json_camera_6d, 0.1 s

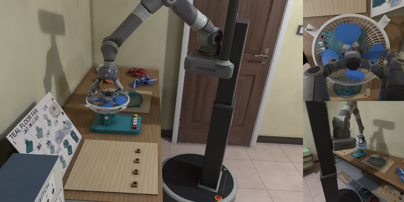R -249 -35 1482, -11 90 42, -98 -17 9, 25, tips 0 -26 157, 30 95 176, 0 22 159, -30 95 177. Base. Camera 805, 6 -91 -42
{"arm": {"position": [-0.249, -0.035, 1.482], "rotation": [-0.151, 0.401, -0.904, -0.982, -0.166, 0.090], "gripper": 0.025, "thumb": [0.000, -0.026, 0.157], "index": [0.030, 0.095, 0.176], "middle": [0.000, 0.022, 0.159], "ring": [-0.030, 0.095, 0.177]}, "base": [0.000, 0.000, 0.000]}

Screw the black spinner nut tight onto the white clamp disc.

{"arm": {"position": [-0.249, -0.035, 1.483], "rotation": [-0.576, 0.315, -0.754, -0.811, -0.335, 0.479], "gripper": 0.011, "thumb": [0.000, -0.020, 0.154], "index": [0.030, 0.095, 0.176], "middle": [0.000, 0.013, 0.155], "ring": [-0.030, 0.095, 0.177]}, "base": [0.000, 0.000, 0.000]}
